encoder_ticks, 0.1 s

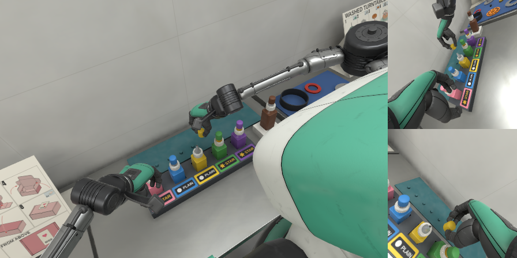R joints 105 37 -110 111 56 -59 74, 505 -41 182, 1 0 -100, 97 23 1, 15, tips 16 32 124, 24 63 125, 6 62 125, -10 42 57, -22 41 52. L joints 102 88 -101 138 84 -51 6, 372 196 216, 1 0 -100, -71 71 0, 39, tips 15 -20 125, 24 -74 125, 6 -74 126, -10 -40 64, -22 -40 59. Torso joints 285. Base. Camera 45 194 776, 61 -27 -74, -50 -86 -10
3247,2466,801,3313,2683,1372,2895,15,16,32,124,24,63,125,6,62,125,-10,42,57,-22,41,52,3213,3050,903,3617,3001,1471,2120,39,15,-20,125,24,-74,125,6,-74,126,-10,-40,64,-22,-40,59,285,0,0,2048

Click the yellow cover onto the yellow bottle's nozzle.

3250,2419,815,3331,2688,1337,2937,0,16,47,119,23,55,123,6,55,122,-11,43,56,-21,41,51,3212,3047,902,3613,3007,1470,2118,39,15,-20,125,24,-74,125,6,-74,126,-10,-40,65,-21,-39,59,285,0,0,2048
